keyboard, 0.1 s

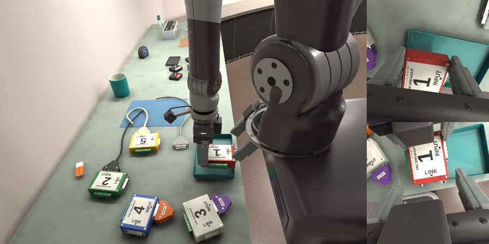R 104 445 471, -59 81 6, 11 1 99, 86. L 10 479 483, -6 100 0, 11 1 99, 69. Camera 555, -6 61 79, 100 10 0

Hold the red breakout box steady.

R> a2 f6 w1 L> x9
